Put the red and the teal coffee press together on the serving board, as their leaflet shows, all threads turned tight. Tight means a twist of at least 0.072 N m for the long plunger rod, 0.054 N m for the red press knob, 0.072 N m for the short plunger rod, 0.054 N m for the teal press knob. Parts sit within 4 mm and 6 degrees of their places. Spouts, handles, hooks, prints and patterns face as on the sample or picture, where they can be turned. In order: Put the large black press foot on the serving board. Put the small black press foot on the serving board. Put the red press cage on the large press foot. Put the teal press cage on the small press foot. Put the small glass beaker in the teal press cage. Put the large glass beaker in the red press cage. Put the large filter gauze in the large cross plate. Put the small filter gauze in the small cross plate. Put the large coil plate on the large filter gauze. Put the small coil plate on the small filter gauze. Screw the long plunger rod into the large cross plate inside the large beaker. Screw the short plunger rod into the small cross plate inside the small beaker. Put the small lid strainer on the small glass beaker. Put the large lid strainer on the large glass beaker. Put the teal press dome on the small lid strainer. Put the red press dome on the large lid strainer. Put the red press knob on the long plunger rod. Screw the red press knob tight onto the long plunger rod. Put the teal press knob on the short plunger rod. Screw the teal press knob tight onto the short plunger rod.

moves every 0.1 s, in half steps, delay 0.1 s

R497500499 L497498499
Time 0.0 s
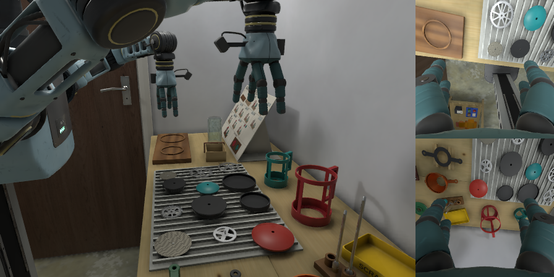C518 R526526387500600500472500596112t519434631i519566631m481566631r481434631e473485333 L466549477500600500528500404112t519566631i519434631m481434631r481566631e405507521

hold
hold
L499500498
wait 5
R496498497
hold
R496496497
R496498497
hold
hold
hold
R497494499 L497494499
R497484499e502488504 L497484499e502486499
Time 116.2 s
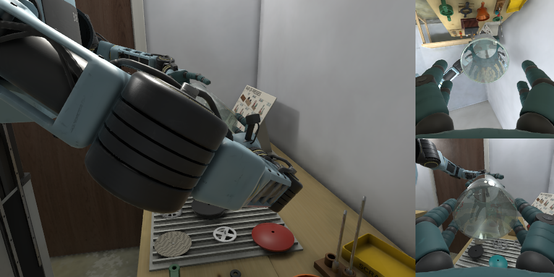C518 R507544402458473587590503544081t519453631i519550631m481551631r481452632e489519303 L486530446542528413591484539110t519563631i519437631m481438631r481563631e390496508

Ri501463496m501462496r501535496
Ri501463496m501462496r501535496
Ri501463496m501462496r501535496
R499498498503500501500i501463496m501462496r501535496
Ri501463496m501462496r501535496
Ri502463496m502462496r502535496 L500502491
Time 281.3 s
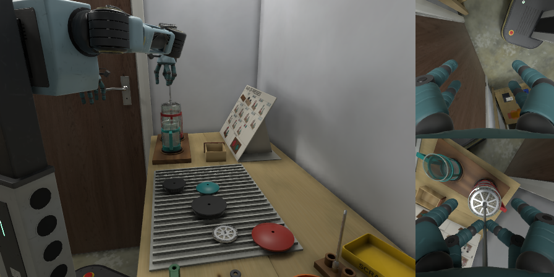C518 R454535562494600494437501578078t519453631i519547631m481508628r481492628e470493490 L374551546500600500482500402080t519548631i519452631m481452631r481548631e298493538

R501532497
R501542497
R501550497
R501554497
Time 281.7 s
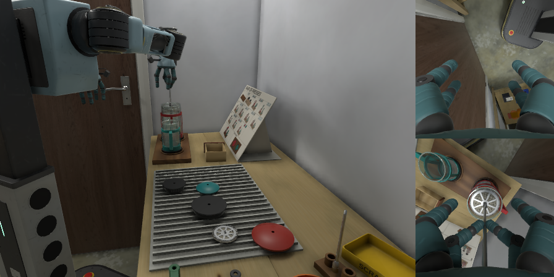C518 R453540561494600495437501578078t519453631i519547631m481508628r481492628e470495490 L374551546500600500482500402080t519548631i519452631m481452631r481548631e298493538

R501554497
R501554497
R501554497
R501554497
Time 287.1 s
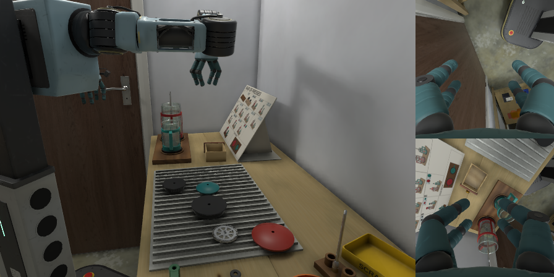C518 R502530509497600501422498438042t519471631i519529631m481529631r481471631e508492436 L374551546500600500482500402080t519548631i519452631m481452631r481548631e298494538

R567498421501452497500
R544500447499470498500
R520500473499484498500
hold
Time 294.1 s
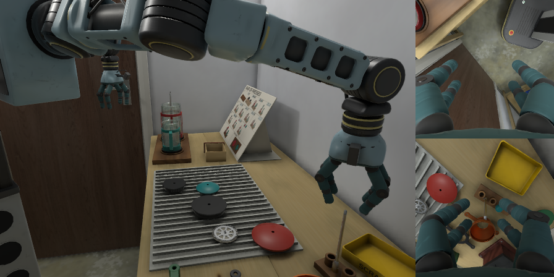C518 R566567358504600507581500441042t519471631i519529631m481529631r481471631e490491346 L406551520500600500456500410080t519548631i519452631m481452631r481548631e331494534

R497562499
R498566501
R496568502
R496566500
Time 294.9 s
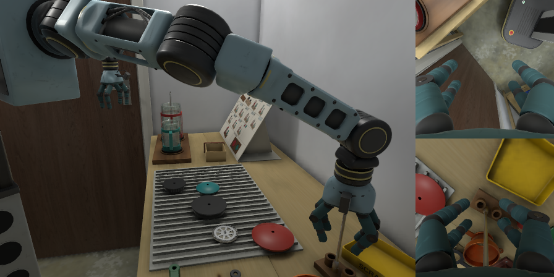C518 R566590359504600507581501441042t519471631i519529631m481529631r481471631e495500355 L406551520500600500456500410080t519548631i519452631m481452631r481548631e330494534

hold
hold
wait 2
Ri500501500m500491501r500508501
Rm500485497r500515497
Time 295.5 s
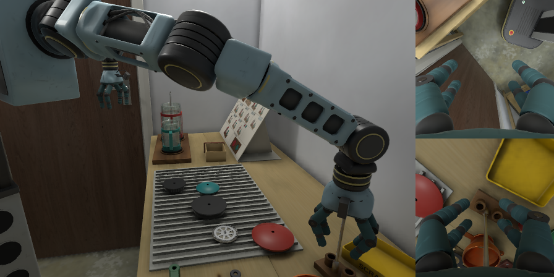C518 R566592358505600507581500441042t519471631i519529631m481529631r481471631e495502356 L406551520500600500456500410080t519548631i519452631m481452631r481548631e331494534

Rm500485496r500515496
Rm500485495r500515495
Rm500486494r500514494
Rm500486494r500514494
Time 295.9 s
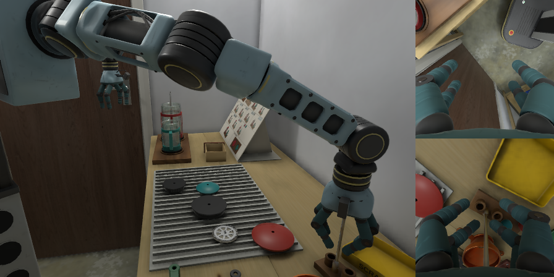C518 R566592358505600507581500441043t519471631i519530631m481513628r481486628e495502356 L406551520500600500456500410080t519548631i519452631m481452631r481548631e331494534

Rm500486493r500513493
Rr500513493
hold
R498500501m500487493
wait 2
R498490501
R496478502
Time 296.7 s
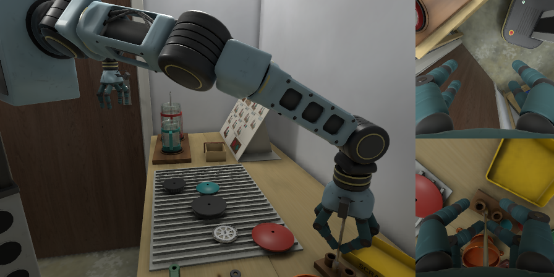C518 R566592358505600507581500441043t519471631i519530631m481509627r481493626e495502356 L406551520500600500456500410080t519548631i519452631m481452631r481548631e331494534

R496456502
R492436502500498500500
R480420509500492500500
R466414516500482500500
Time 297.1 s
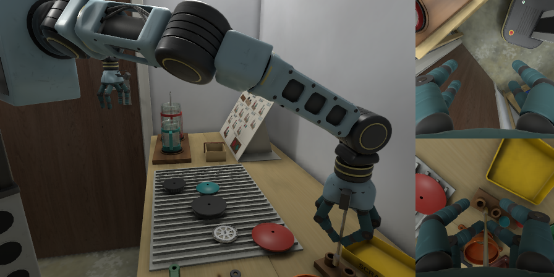C518 R566586359505600507581500442043t519471631i519530631m481509627r481493626e494498353 L406551520500600500456500410080t519548631i519452631m481452631r481548631e330494534

R448422526500466500500
R431436532498452501500
R412460543498440501500
R396482551499434503500
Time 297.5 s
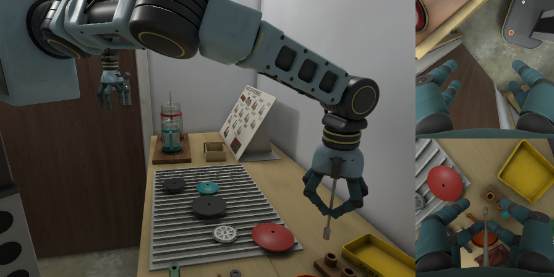C518 R559573362504600507590499456043t519471631i519530631m481509627r481493626e487488343 L406551520500600500456500410080t519548631i519452631m481452631r481548631e330494534

R386504559499428503500
R383516561499426503500
R380524560500424504500e470482478
R378526561502424504500
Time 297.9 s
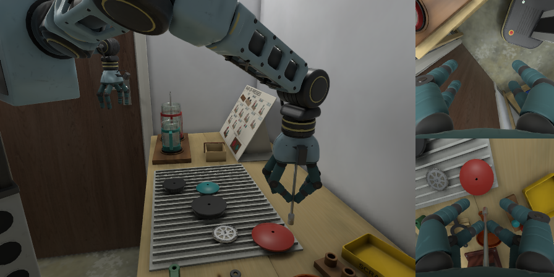C518 R541572372501600506600499496043t519471631i519530631m481509627r481493626e480481337 L406551520500600500456500410080t519548631i519452631m481452631r481548631e331494534

R380528560502426504500
R384530558504430503500
R394536552502436504500
R408538545504446503500
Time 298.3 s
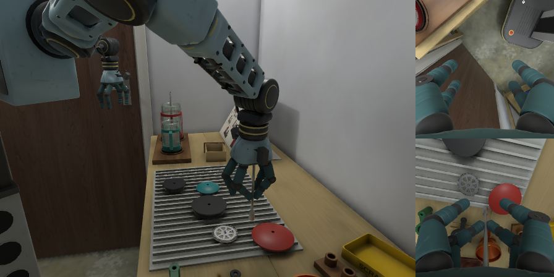C518 R521577382498600506592500539043t519471631i519530631m481509627r481493626e476479334 L406551520500600500456500410080t519548631i519452631m481452631r481548631e331494534

R427538537504462503500
R444536528501476502500
R464530517501488502500
R480524509
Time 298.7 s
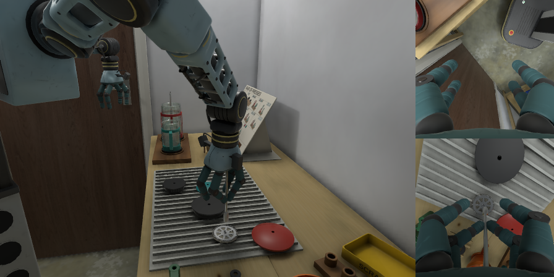C518 R507583389495600506579500561043t519471631i519530631m481509627r481493626e478480336 L406551520500600500456500410080t519548631i519452631m481452631r481548631e331494534

R490514503
hold
hold
hold
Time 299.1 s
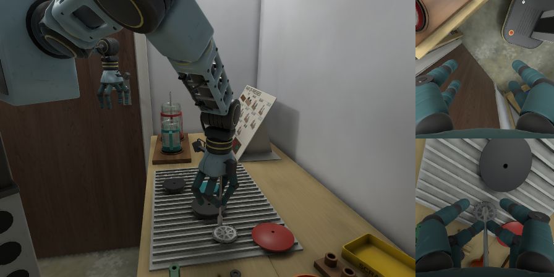C518 R505587390494600506578500563043t519471631i519530631m481509627r481493626e480481337 L406551520500600500456500410080t519548631i519452631m481452631r481548631e331494534

hold
hold
hold
R499498498
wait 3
R504500491
R510502485
R511504483
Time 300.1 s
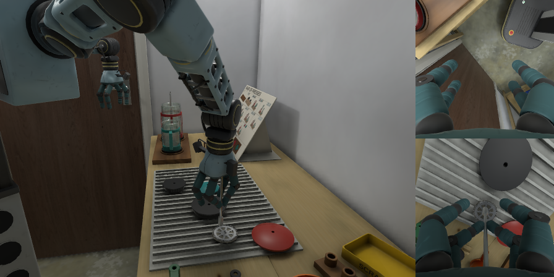C518 R505587389495600506578500563043t519471631i519530631m481509627r481493626e480481337 L406551520500600500456500410080t519548631i519452631m481452631r481548631e331494534

R509504484
R507504487
R502504492
R501506497
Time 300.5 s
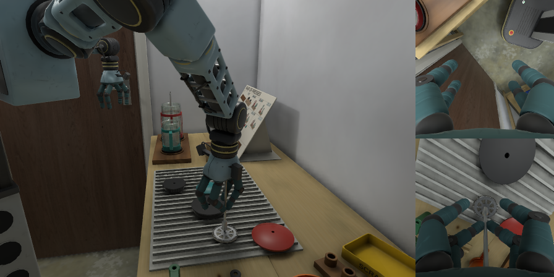C518 R507588387494600506578500563043t519471631i519530631m481509627r481493626e480481337 L406551520500600500456500410080t519548631i519452631m481452631r481548631e331494534

R499508498
R499510498
R497508499
R498506501
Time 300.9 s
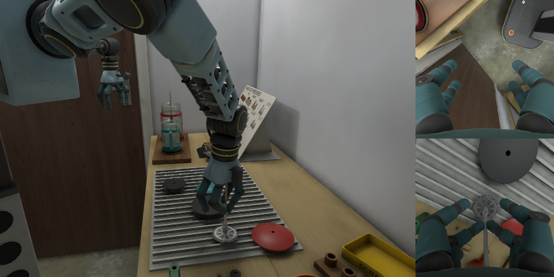C518 R508590387494600506578500563043t519471631i519530631m481509627r481493626e480481337 L406551520500600500456500410080t519548631i519452631m481452631r481548631e331494534

hold
hold
hold
R504502503500536500500
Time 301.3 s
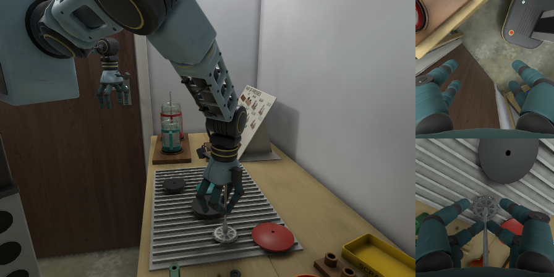C518 R508590387495600506578500563043t519471631i519530631m481509627r481493626e481481337 L406551520500600500456500410080t519548631i519452631m481452631r481548631e331494534

R509502504500572500500e499506498
R512502505500600500500e499506498
R515502503502608499500e495506496
R514502501503610501500
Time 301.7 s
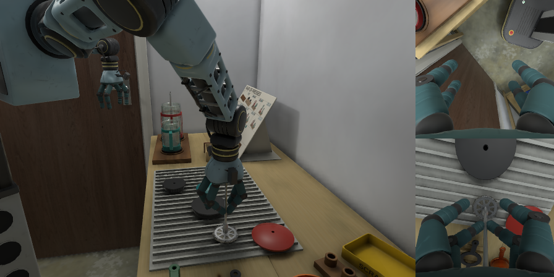C518 R509590387498600507596500526043t519471631i519530631m481509627r481493626e480482337 L406551520500600500456500410080t519548631i519452631m481452631r481548631e331494534

R515502499503610501500
R516502496500610500500
R516502491500612500500
R513502491500612500500
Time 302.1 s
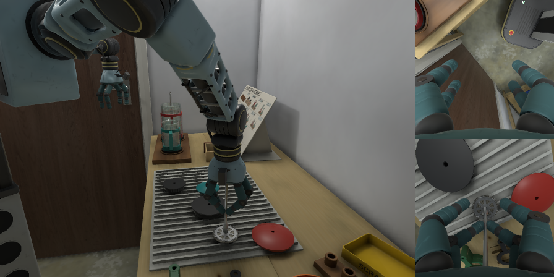C518 R512590387503600507593500462043t519471631i519530631m481509627r481493626e480482337 L406551520500600500456500410080t519548631i519452631m481452631r481548631e331494534

R511502487502610499500
R509502486502610499500
R507502483499610498500e499508498
R504502482499612498500e499508498
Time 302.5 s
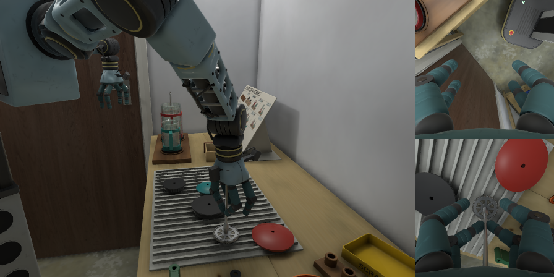C518 R514590386507600504550500413043t519471631i519530631m481509627r481493626e480482337 L406551520500600500456500410080t519548631i519452631m481452631r481548631e331494534

R502502483499612498500e498508496
R499502482502610499500
R497504481502610499500
R493502483500610500500
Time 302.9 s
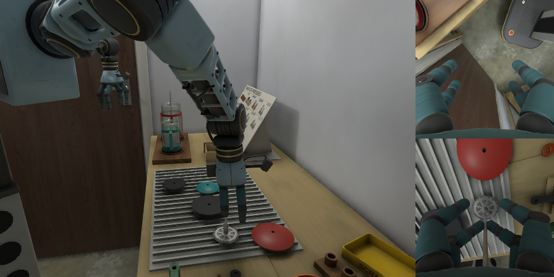C518 R515590383508600499486500401043t519471631i519530631m481509627r481493626e479483336 L406551520500600500456500410080t519548631i519452631m481452631r481548631e331494534

R491502482499612498500
R487504484499612498500
R485502485500610500500
R484502488500610500500e500508500
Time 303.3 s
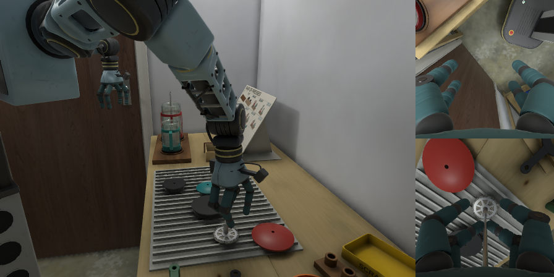C518 R514590380506600495428501431043t519471631i519530631m481509627r481493626e479483336 L406551520500600500456500410080t519548631i519452631m481452631r481548631e331494534

R484502491498610501500e499510498
R481502494498610501500e499510498
R480502497498610501500
R479502500500612500500
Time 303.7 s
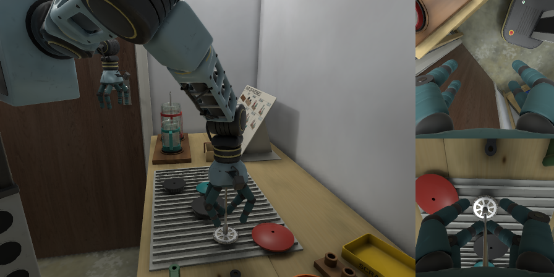C518 R511590379501600492401500489043t519471631i519530631m481509627r481493626e479484335 L406551520500600500456500410080t519548631i519452631m481452631r481548631e331494534

R481502503500612500500
R482502505498612501500
R484502509498610501500
R485502510498610501500
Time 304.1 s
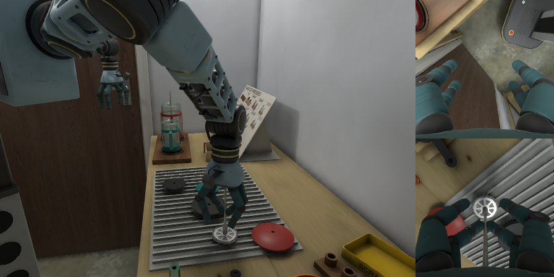C518 R508590379496600493415500553043t519471631i519530631m481509627r481493626e478484335 L406551520500600500456500410080t519548631i519452631m481452631r481548631e331494534

R487502514500610500500e499508498
R490502515500610500500e499508498
R492502515500610500500e499508498
R494502514501612502500e500506500
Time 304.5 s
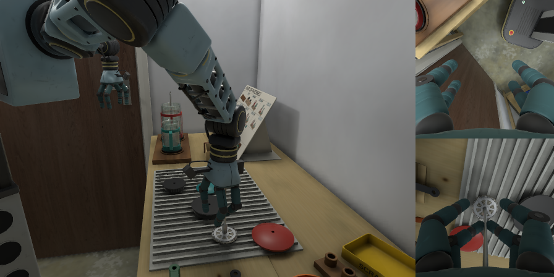C518 R506590382493600497465500594043t519471631i519530631m481509627r481493626e478485335 L406551520500600500456500410080t519548631i519452631m481452631r481548631e331494534

R497502515501606502500e499504498
R498502510501574502500
R498502505500540500500
hold
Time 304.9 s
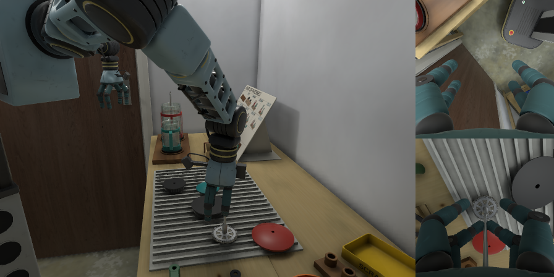C518 R506590384492600501518500598043t519471631i519530631m481509627r481493626e478485335 L406551520500600500456500410080t519548631i519452631m481452631r481548631e331494534

hold
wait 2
Rm500506499r500492501
Rr500493500
Rm500506499r500494499
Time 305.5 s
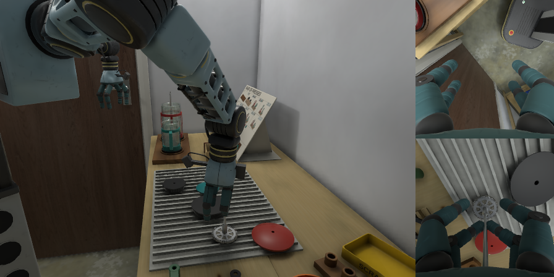C518 R506590384493600502522500598043t519471631i519530631m481510626r481492626e478485334 L406551520500600500456500410080t519548631i519452631m481452631r481548631e331494534

R499504498m500506501r500493501
Rm500502503r500497503
Rm500498502r500502502
Rm500497502r500503502
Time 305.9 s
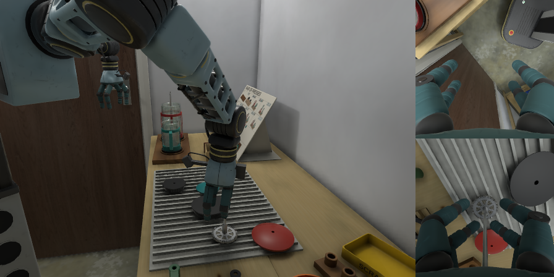C518 R506590384493600502522500598043t519471631i519530631m481516627r481484627e478486334 L406551520500600500456500410080t519548631i519452631m481452631r481548631e331494534

Rm500498502r500502502
Rm500500503r500500503
Rm500501503r500499503
hold
hold
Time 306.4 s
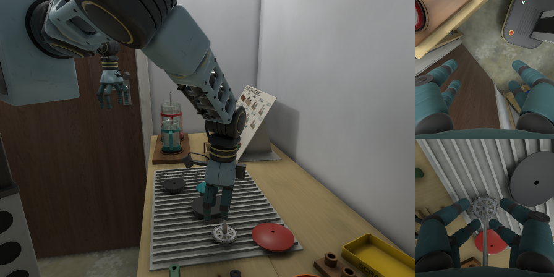C518 R506590384493600502522500598043t519471631i519530631m481515631r481485631e478486334 L406551520500600500456500410080t519548631i519452631m481452631r481548631e331494534

hold
R498502492499452503500
R499502485499404503500
R500504479499368503500
R505504479500358500500
